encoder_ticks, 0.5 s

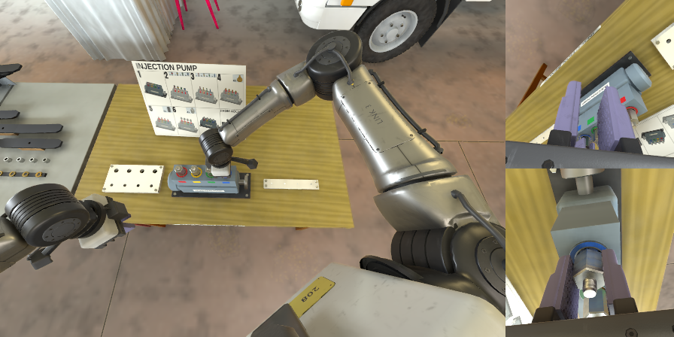R joints 90 25 -118 106 82 -63 26, 459 -88 181, 0 0 -100, -83 55 0, 26. L joints 103 49 -111 124 91 -76 -18, 423 205 319, 0 0 -100, 100 -2 0, 20. Torso joints 442. Base. Camera 207 -32 786, 31 -21 -93, -57 -82 0
3074,2335,702,3251,2980,1332,2343,26,3220,2607,787,3461,3080,1181,1849,20,442,0,0,2048

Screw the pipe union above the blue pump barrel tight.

3047,2347,738,3251,2963,1302,3044,0,3220,2607,787,3461,3080,1181,1849,20,442,0,0,2048
